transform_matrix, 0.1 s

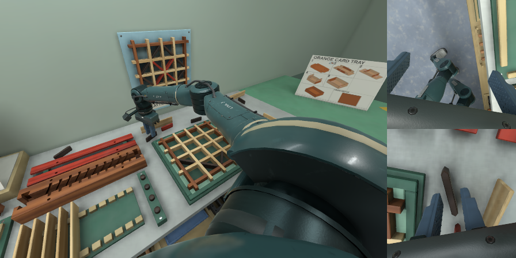R 604 -354 36, 0 -1 -100, 99 13 0, 26. L 308 387 147, 0 0 -100, 72 -69 0, 110. Base. Head -50 38. Camera 85 -66 494, 51 -60 -62, -77 -64 0
right matrix: -0.131 0.991 -0.001 0.604 0.991 0.131 -0.007 -0.354 -0.007 -0.002 -1.000 0.036; gripper: 0.026
left matrix: 0.690 0.724 0.003 0.308 0.724 -0.690 0.003 0.387 0.004 0.000 -1.000 0.147; gripper: 0.110
base: 0.000 0.000 0.000
head: -0.873 0.663

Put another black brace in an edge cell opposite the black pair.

right matrix: -0.127 0.992 -0.001 0.603 0.992 0.127 -0.007 -0.353 -0.007 -0.002 -1.000 0.023
